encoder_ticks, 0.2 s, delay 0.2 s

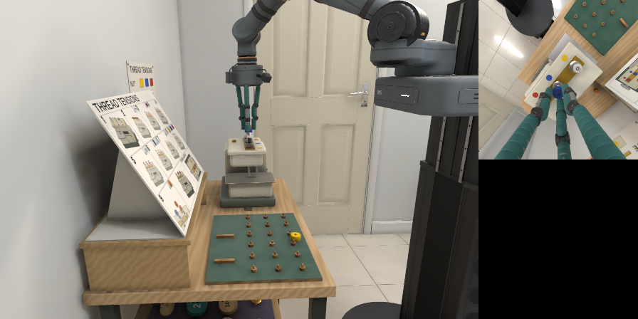R joints -37 80 50 79 -164 -60 162, 511 -210 243, 0 0 -100, 15 99 0, 24. Torso joints 865. Base. Camera 561 832 413, -2 -96 -26, -100 2 -2
1631,2955,2620,2947,182,1368,3888,24,865,0,0,2048

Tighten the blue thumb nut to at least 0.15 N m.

1639,2951,2616,2952,182,1370,3952,15,865,0,0,2048
